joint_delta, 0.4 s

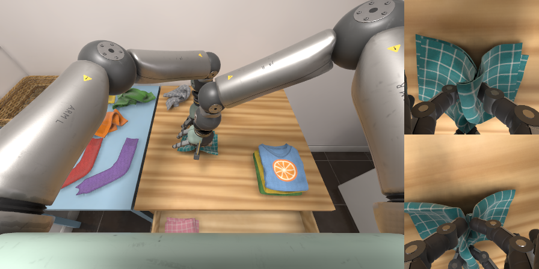R joints 105 10 -122 109 -50 -8 101, 487 22 868, 21 16 -96, 7 98 18, 1, tips 0 -14 143, 23 88 141, 0 5 144, -23 78 145. L joints 95 -4 -121 57 -72 29 -125, 567 7 855, -19 3 -98, -11 -99 0, 1, tips 0 12 145, 23 -85 143, 0 -7 147, -23 -78 145. Torso joints 729. Base. Head 0 54. Camera 129 0 1445, 58 0 -82, 0 -100 0

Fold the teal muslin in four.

R507499506502490508508499t500505498i500500500m500494497r500500500 L506499500497492511494499t500492497i500496497m500515493r500500500 B500500500 E500500
